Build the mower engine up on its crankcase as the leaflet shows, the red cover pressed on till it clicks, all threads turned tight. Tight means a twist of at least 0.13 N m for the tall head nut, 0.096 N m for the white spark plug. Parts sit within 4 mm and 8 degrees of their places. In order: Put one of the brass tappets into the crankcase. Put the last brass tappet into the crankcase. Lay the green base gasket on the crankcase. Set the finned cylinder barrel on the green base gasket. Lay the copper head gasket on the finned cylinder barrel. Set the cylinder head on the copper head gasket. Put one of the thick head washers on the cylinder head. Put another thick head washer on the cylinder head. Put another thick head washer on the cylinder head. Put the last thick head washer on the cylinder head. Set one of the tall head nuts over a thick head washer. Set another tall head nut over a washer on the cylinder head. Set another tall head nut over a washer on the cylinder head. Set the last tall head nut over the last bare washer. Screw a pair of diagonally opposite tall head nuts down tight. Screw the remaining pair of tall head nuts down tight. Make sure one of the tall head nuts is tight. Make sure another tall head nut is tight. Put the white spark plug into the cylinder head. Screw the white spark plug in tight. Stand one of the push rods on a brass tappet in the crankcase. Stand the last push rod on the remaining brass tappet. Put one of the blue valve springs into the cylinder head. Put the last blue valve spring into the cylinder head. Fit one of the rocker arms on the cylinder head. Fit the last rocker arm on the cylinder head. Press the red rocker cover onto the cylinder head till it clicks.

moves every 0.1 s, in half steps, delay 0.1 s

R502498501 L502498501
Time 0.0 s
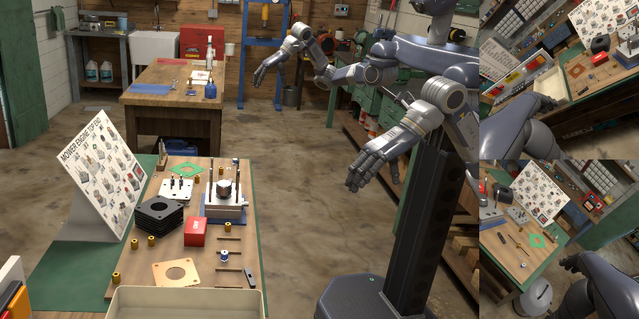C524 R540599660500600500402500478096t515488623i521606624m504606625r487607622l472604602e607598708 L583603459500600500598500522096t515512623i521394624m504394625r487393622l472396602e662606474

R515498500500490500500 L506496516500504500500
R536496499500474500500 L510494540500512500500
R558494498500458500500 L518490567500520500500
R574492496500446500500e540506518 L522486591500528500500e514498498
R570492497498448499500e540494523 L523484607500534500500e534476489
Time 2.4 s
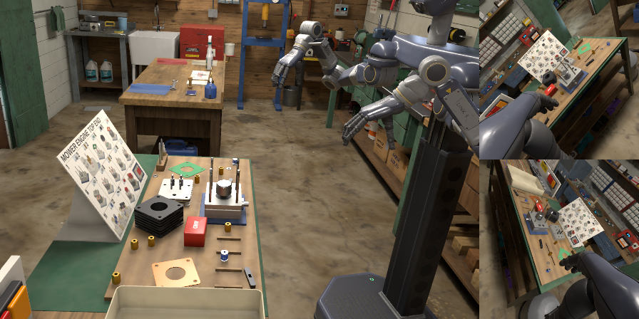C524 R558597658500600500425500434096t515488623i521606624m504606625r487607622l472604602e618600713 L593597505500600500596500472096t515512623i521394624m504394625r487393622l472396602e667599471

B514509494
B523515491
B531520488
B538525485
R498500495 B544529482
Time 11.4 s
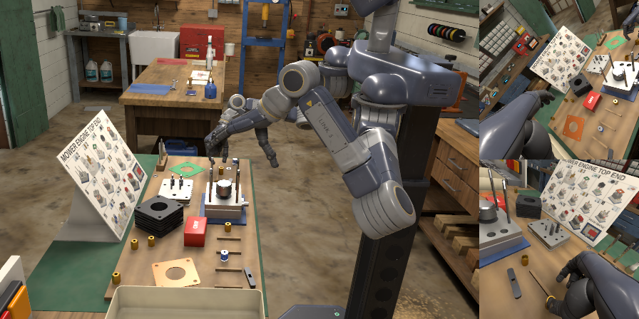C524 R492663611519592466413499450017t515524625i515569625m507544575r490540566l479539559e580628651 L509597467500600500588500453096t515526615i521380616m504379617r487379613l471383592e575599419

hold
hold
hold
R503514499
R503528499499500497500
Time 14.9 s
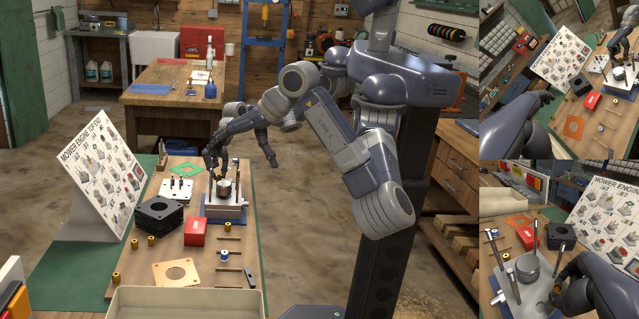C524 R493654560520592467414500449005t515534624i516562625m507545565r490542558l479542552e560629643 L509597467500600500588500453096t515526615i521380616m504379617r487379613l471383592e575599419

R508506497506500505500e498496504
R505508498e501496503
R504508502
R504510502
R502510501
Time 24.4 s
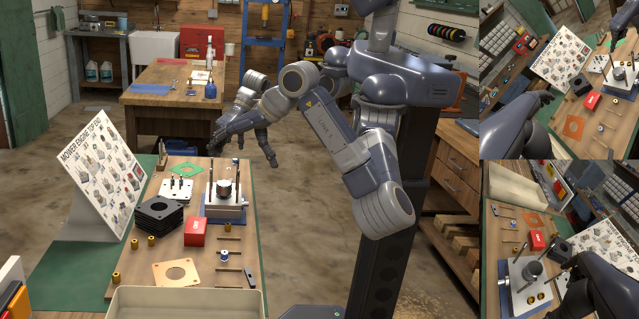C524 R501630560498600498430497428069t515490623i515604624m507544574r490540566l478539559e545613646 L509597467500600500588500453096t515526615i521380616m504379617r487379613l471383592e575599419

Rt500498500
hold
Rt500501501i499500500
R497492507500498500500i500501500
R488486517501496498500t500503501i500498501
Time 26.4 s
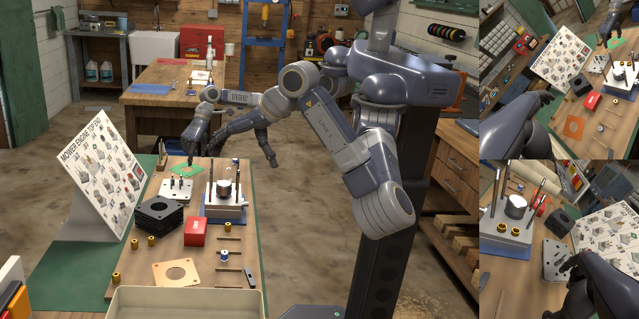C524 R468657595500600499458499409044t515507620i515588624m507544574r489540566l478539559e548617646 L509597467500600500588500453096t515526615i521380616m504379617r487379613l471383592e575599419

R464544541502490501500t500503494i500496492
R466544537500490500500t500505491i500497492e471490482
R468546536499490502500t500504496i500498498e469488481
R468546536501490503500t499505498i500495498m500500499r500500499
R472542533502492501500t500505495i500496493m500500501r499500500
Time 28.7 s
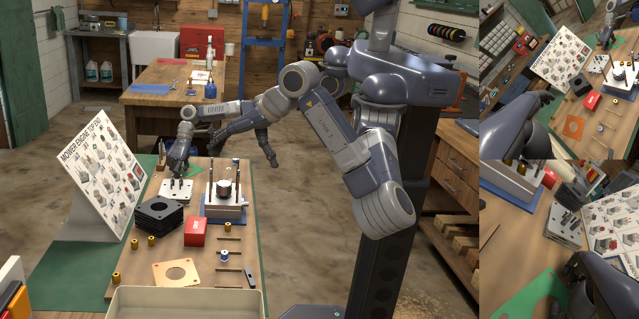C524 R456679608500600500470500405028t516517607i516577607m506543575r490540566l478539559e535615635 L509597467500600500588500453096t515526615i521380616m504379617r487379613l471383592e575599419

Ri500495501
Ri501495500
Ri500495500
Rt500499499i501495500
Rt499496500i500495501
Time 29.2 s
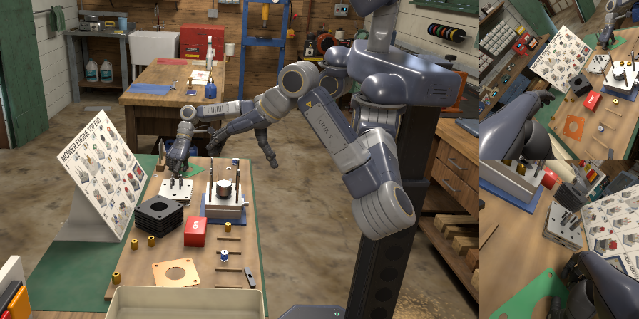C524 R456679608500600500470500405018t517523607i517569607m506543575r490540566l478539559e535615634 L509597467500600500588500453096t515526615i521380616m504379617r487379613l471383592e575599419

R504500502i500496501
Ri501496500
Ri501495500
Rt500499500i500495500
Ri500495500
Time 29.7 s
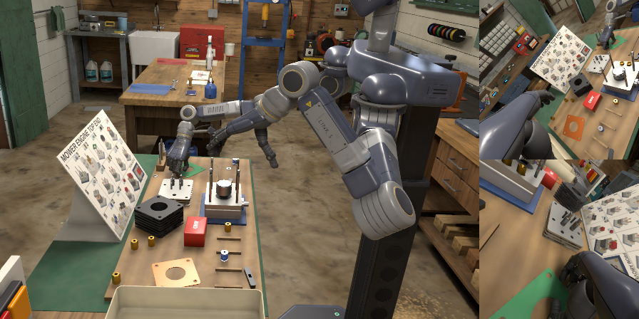C524 R456679608500600500470500405019t516519606i518563608m506543574r490540566l478539559e536615635 L509597467500600500588500453096t515526615i521380616m504379617r487379613l471383592e575599419

Rt501503499i500498499m501500499
Rt501510498i501494497m501500497r500500498l501500498
Rt501514496i502490494m500500497r500500497
R503496499500502500500i502489494m500500497l501500497
R508476488500506500500i503487493m500500497r500500497
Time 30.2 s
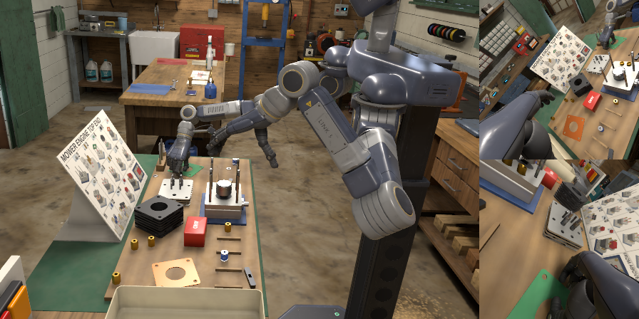C524 R456679608500600500469500405014t517524607i518563608m506543571r491540564l479539557e536615635 L509597467500600500588500453096t515526615i521380616m504379617r487379613l471383592e575599419

R513452477500510500500m500500497l500500498
R522434457499518502500m500500497r499500497l500500498e532502536
R531424437500528500500t500507495i501488493m500500497r499500497l500501498
R536420426500532500500t500506496i500489494m500500497l500501498
R536416422498534499500t501507495i501487493m500500497r500501497l500501498
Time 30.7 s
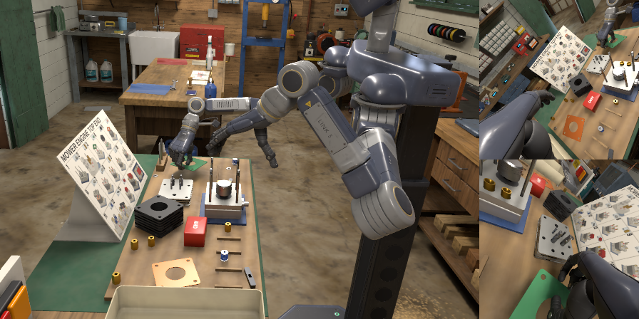C524 R461664597500600501453501412013t517525608i519563608m506543566r490540559l479540554e545616644 L509597467500600500588500453096t515526615i521380616m504379617r487379613l471383592e575599419

R538416421498534499500t500509494i502486492l500501498
R538416423500534500500t500509494m500501498l500501498
R538416423498536499500r500501499e477468503
R537416420498536499500i502487493m500501499
R537420420500534500500
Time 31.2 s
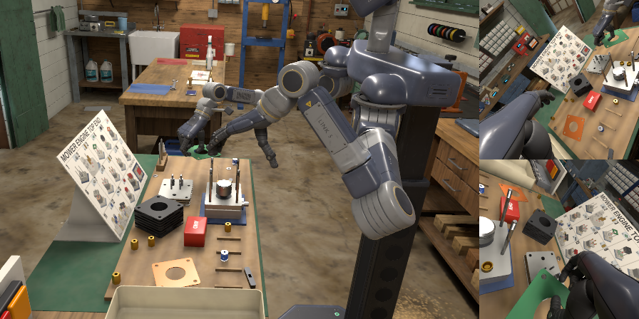C524 R470641575499600500427500432014t517525609i518563608m506544563r490541557l478542551e541610645 L509597467500600500588500453096t515526615i521380616m504379617r487379613l471383592e575599419

R539430414498536499500i503486493r500501499
R545458406499542497500
R548486401502546496500e434474424
R542504407503544497500e439480413
R536514422503536497500e452490412
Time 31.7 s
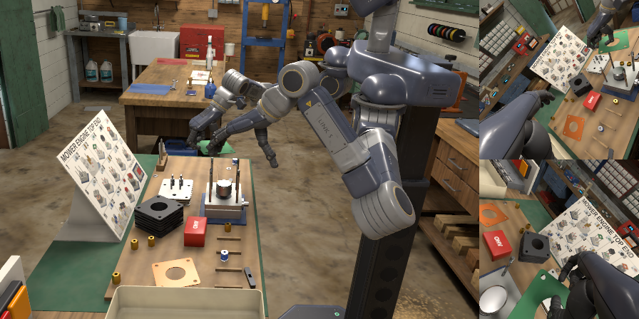C524 R481629549501600501407501464014t517525608i519563608m506545563r490542556l478542551e525602628 L509597467500600500588500453096t515526615i521380616m504379617r487379613l471383592e575598419

R526520448501524498500e472498437
R514518474501514498500
R508512493t500507494i501487493r500501500
R504504500t500503496i501491496
Rt499501496i501493497
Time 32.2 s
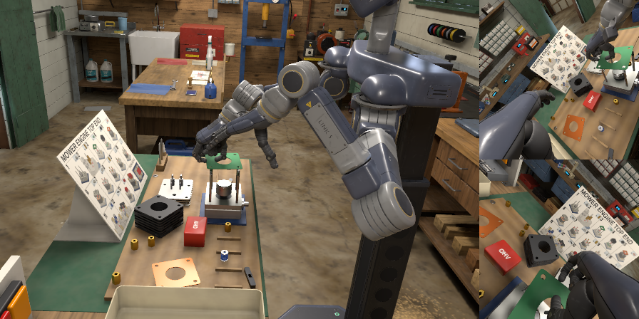C524 R486633539503600502402503480014t517525608i518563608m506545563r490543556l478542551e521602619 L509597467500600500588500453096t515526615i521380616m504379617r487379613l471383592e575599419

hold
Rt499502497i501492496
R505500504496506500500
R506500507491512500500
R507500508491512500500
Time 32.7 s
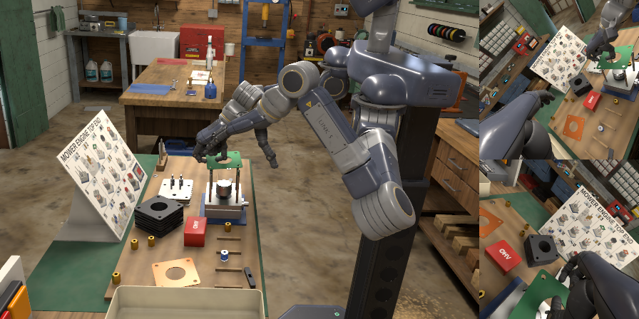C524 R486633539503600500402503483015t517524606i518563608m506545563r490543556l478542551e521604619 L509597467500600500588500453096t515526615i521380616m504379617r487379613l471383592e575599419

R506502507493510501500t499503498
Rt499504498
Ri502491496
Ri502491495
Rt500504497
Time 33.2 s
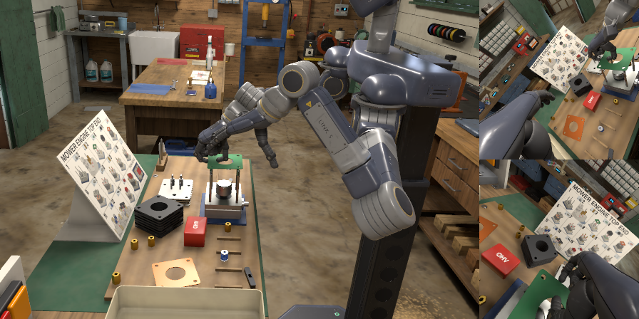C524 R487634540502600496401502488015t516524607i518563608m506545563r490543556l478542551e522605620 L509597467500600500588500453096t515526615i521380616m504379617r487379613l471383592e575599419

Rt500503497i501492496
R503498503t499502498i500493497
hold
hold
hold
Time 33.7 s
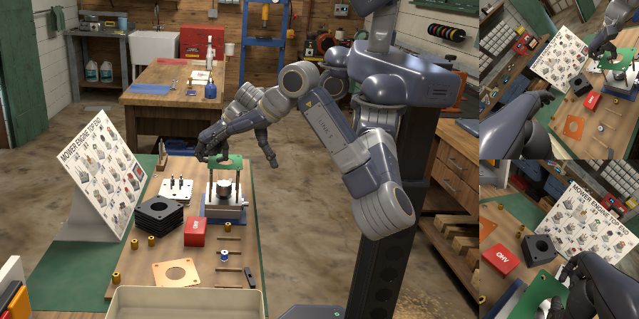C524 R487634540502600496401502488015t516524607i518562608m506545563r490543556l478542551e522605620 L509597467500600500588500453096t515526615i521380616m504379617r487379613l471383592e575599419

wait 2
Rt499503497i501493496
R503500503t499504497
Ri501492496
hold
Ri502491496
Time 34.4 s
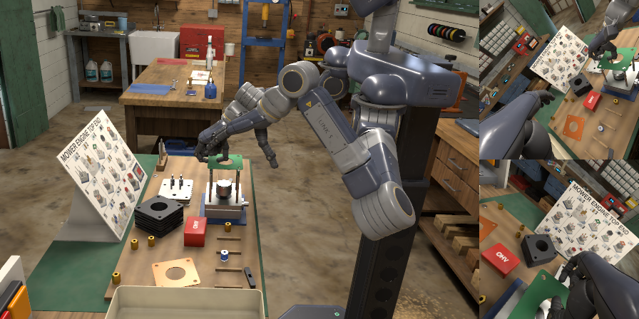C524 R487634540502600496401502488015t516524607i518562608m506545563r490543556l478542551e522605620 L509597467500600500588500453096t515526615i521380616m504379617r487379613l471383592e575599419

Rt500505497
R502502501500502500500
R502506501t499505496
R501510503497502501500i501490495
R501510503
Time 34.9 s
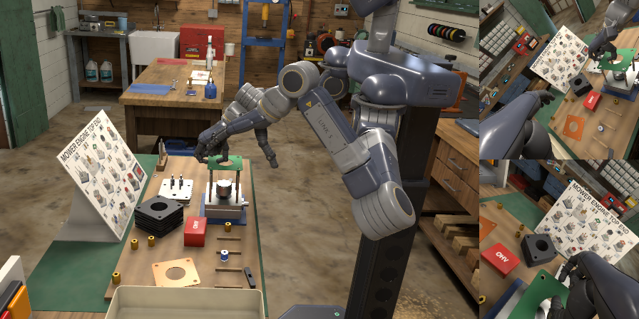C524 R487635540502600496401502489014t517524607i518563608m506545563r490543556l478542551e523606620 L509597467500600500588500453096t515526615i521380616m504379617r487379613l471383592e575599419

R502510501
R502510501
R503508503
R503504503
Rt499505496i502489494
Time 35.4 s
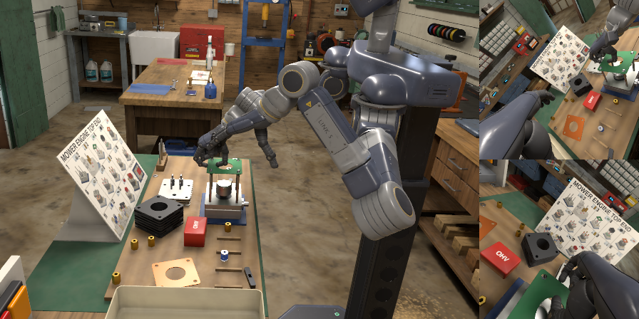C524 R487638540502600495401501490014t516524607i518563608m506545563r490543556l478542551e524608621 L509597467500600500588500453096t515526615i521380616m504379617r487379613l471383592e575599419

Rt499506496
hold
R502502501502500501500i502488494
R502514501508500502500t499506495
R502528501514500502500
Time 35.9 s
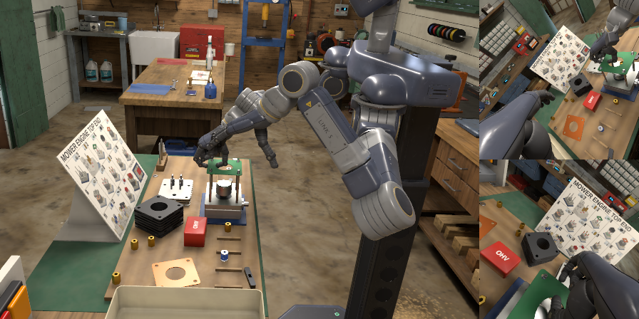C524 R487639540501600496401501490014t516525608i518563609m506545563r490543556l478542551e523608620 L509597467500600500588500453096t515526615i521380616m504379617r487379613l471383592e575599419

R502540501511500501500t499507495i503487493e498502490
R501550503504500500500
R501550503
R502542501t499509494i502486492
R501522503
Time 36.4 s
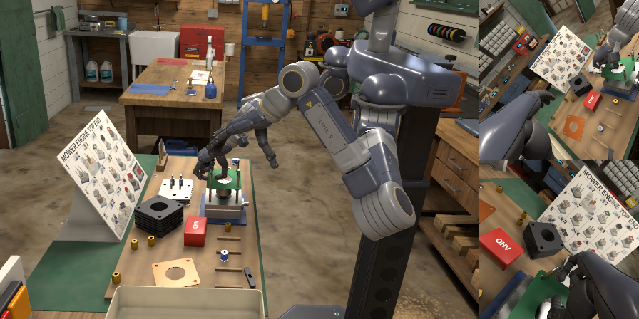C524 R487652540501600503401501490014t517525608i519563609m506545563r490543556l478542551e525612619 L509597467500600500588500453096t515526615i521380616m504379617r487379613l471383592e575599419

R502506501t499506496i501489494
Rt500502499i501497499
R501500503t500499500i500501500 L498500505
R501498503t500497500i500502500 L485502518
Rt500495501i500504500 L471512531500502500500
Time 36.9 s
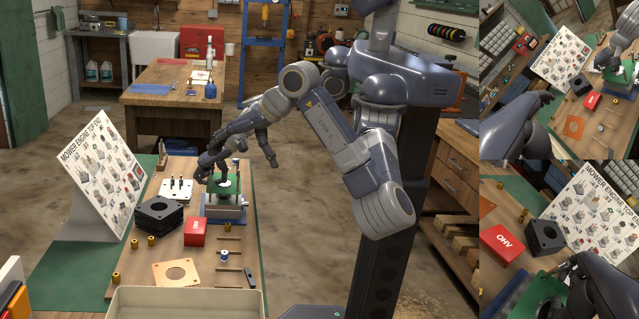C524 R487653540501600503401501490014t517525608i519564609m506545563r490543556l478542551e525612619 L508597468500600500588500453096t515526615i521380616m504379617r487379613l471383592e573598419

Rt499495500i500506500m500500501 L454536547
R502492501t498493500i499508499m500499505r500500503l500499501 L444558560500502500500
R504470502t498494499m500500506r500499504l501498505 L440568565499504502500
R504444506t501500499i499503499m500500506r500496505l500499504e485470500 L437570566499504502500e452524529
R507428514t502503499i499501500m500500506r500498505l500499503e484462506 L435570565e451522530
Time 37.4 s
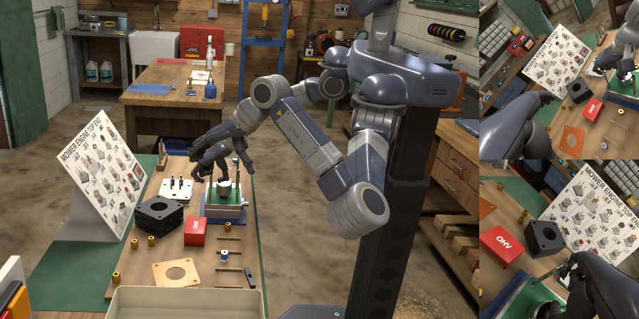C524 R487648540501600503401501489028t515516607i517573608m506544568r490542559l478540554e523609619 L494611482501600500587499451096t515526615i521380616m504379617r487379613l471383592e560604425

R511422529t501504499i499500500m500499505r499500504l500500502e493466516 L435570565501504503500e451524535
R519422559499500502500r500501503e508474545 L437570566501504503500
R528430588t500501500r500500502l501500502e525482571 L437570566499504502500
R537452607e546494591 L436570568
R540472619498500499500r500499501l500500502e571508600 L436570568501502503500
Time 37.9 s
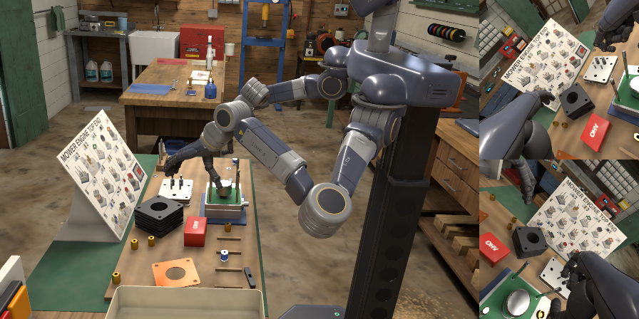C524 R491628555499600502401500489023t516520606i516573608m506543574r490541565l479540557e528603634 L475630499501600500585499448096t515526615i521380616m504379617r487379613l471383592e547609436

R541484622e590518601 L435570565501504503500
R541486622r500500501e603520591 L437570561
R540486619498500499500e618520583 L438568559501502503500
R538486619l501499501e629520570 L445564554501502503500
R539486617e632520549 L460552539
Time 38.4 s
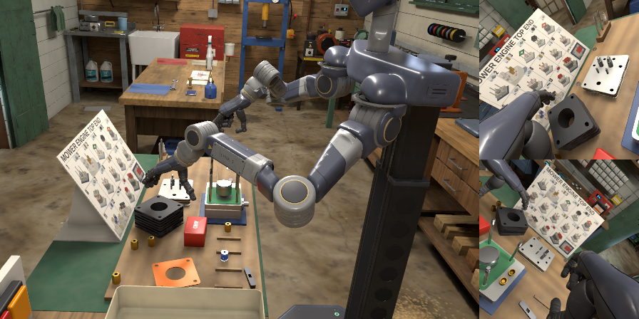C524 R502624588499600500401499490023t516520607i516573608m506543574r490540566l478540559e559608658 L457650517501600500584499445096t515526615i521380616m504379617r487379613l471383592e535613452

R538490605e623522530 L477538520499502502500
R528506574e594524510 L492520507
R516518542500500500500 L500506500
R506512516
hold
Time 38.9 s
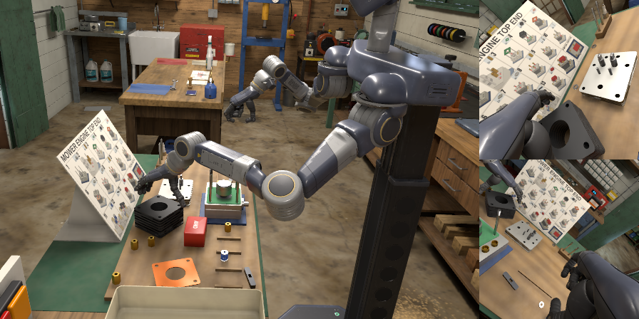C524 R509625610499600500401499489023t516520607i516573608m506543574r490540566l479539560e583615661 L453657522500600499583500445096t515526615i521380616m504379617r487379613l471383592e533614456

R501500498
hold
hold
L503498499
R503498497
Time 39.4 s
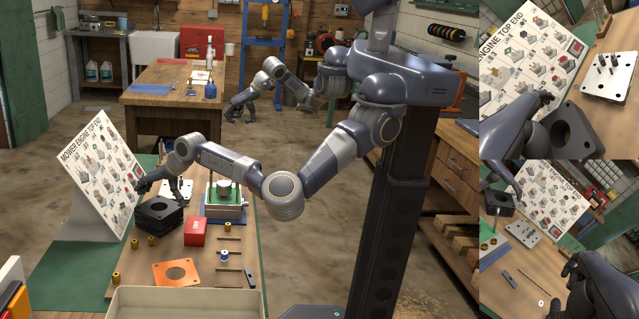C524 R509625610500600500401500490023t516520607i516573608m506543574r490540566l479539560e582614661 L453657522500600499583500445096t515526615i521380616m504379617r487379613l471383592e533614456

hold
L503498499
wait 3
Rt500499502i500503502m500501502
Rt501488510i499517506m499506515r499501505l500500502
Rt501472513i501537505m497530536r498512531l500501518
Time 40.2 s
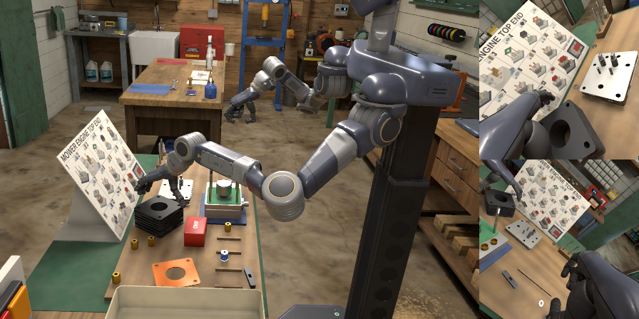C524 R509625609500600500401500490026t516519608i516576610m506544576r490540567l479539560e582614661 L453657522500600499583500445096t515526615i521380616m504379617r487379613l471383592e533614456

Rt500457504i504547497m498559536r497548547l496523541
Rt496458491i505533494m499570518r498583530l492566534
Rt496472486i504518493m500556496r500569507l490582502
Rt499488491m500529492l492558482
Rt501495495m500511495r500515492l500519486
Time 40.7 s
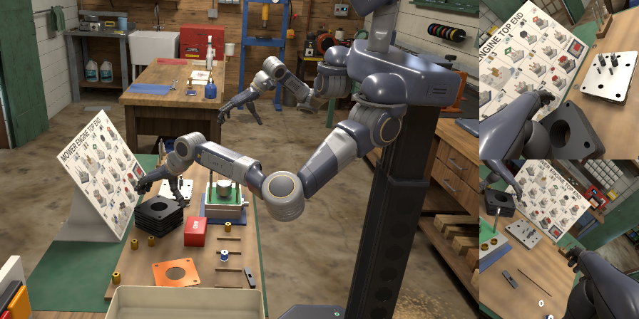C524 R509625609500600500401500490096t514466609i521628608m504624611r488620610l469614595e582614661 L453657522500600499583500445096t515526615i521380616m504379617r487379613l471383592e533614456

Rt501500500i500500501m500502500r500506497l502504496
Rt500506505i500491508m500496504r500498503l503496504 L501508498
R503496499t500505505i500494505r500496504 L501524498
Rt500505504i500493505m500495504r500496504 L503534499502498501500
Rt500503503i500496503m500495504r500496503 L503534499t500499501i500502501m500502501
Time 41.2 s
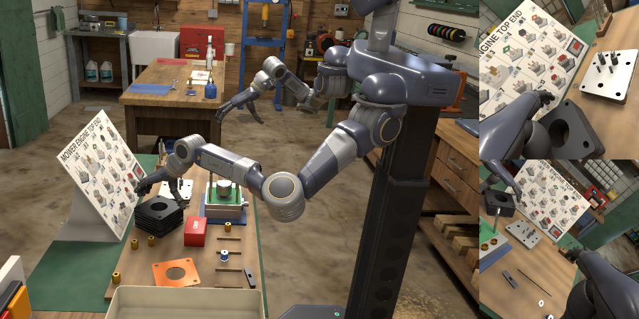C524 R509624609499600500401499490096t515469611i521623613m504626612r488625610l472617593e582614661 L453660522500600500583500445096t515526615i521380616m504379617r487379613l471383592e534616456

Rm500495504 L501524498t500495503i500507505m500506504r500504503l501503503
Rt500502501i500499501 L501510498i500507504
Ri500499500m501500500 L503502499i500507504m500505503r500505503l500504504
Rt500505503i500496502m500498501 Li500503501m500506503r500505503l500505504
Rt500501501i500501500m500499500 Lt500499501i500502501m500505503r500504503l500505504
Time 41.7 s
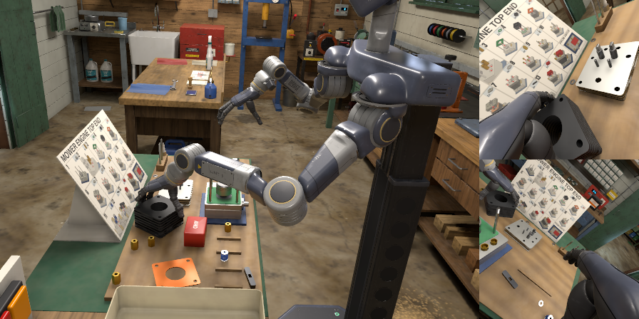C524 R509625609500600500401500490096t515474615i521618616m504621616r488621612l472616593e582614661 L453665522500600500584501445096t515521618i521386620m504387622r488385617l472388597e535618457

Ri500502499m500500501 Lt500498502m500505503r500504503l500504503
Ri500502499m500501500 Lt500497502m500500499r500505503l500504503
Lt500496502m500499499r500505503l500507505
Lt500493503r500501500
hold
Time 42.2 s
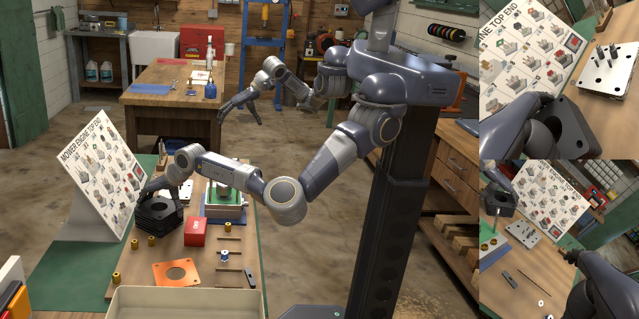C524 R509625609500600500401500490096t515474615i521620615m504621617r488621612l472616593e582614661 L452665522499600500584501445096t515517621i521386620m504388622r488389620l472396602e535618457

Lt500496502
Lt500497501
Lt500499500i500502501m500501500l500498499
Lt500483503i500511504m500506501r500502501
Lt501467504i500519506m500510502r500505501
Lt501457501i500525506m500513502r500507502
Lm500513502r500507502
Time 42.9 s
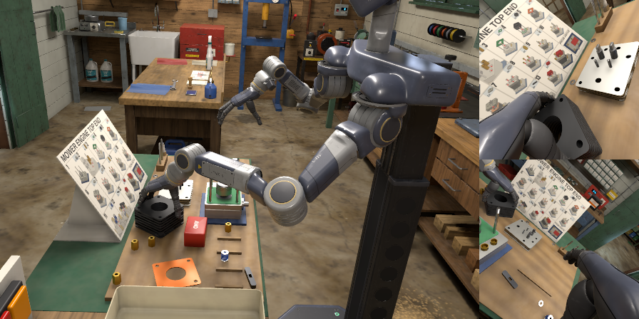C524 R509624609499600500401500490096t515474615i521620615m504621617r488621612l472616593e582614661 L453665521500600500584501445096t515507624i521389621m504390623r487389619l472395602e535618457

hold
Lt501460501
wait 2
L503496499
L503488499
L501470498500500500500
L503446499
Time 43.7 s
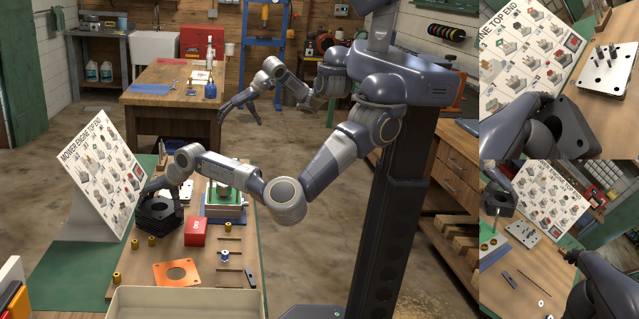C524 R509625609500600500401500490096t515474615i521620615m504621617r488621612l472616593e582614661 L453663521501600500584499445096t516508624i521388621m504389623r487389619l472395602e534617457

R505496498500500500500 L513420506501506503500
L524398509499514502500e486460483
L536386512500520500500t498459501r501507502e484452482
L542382515500522500500e482450485
R503500499 L545382516500524500500e483450488
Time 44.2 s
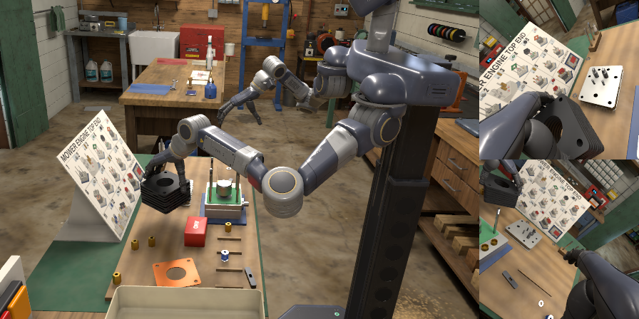C524 R509624609500600500401500490096t515474615i521620615m504621617r488621612l472616593e582614661 L461635524500600500574500433096t516508624i521389621m504390623r488390619l472395602e531607452

L545382516500526500500e482448492
L553388520500532500500e485452495
L565402525499538502500e487460499
L583436531500546504500e497484497
L598472536500554504500e503506497
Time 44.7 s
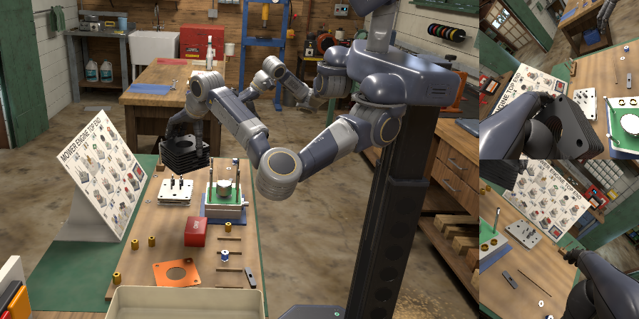C524 R509624609500600500401500490096t515474615i521620615m504621617r488621612l472616593e582614661 L476613530499600500550501413096t516508624i521389621m504390623r488389619l472395602e528597451

L605488539498558504500e501512503
L603490538499558506500e498512508
L584496532499548506500e498512508
L560502523498534504500t498460501e497506507
L534510511500520500500e500510504
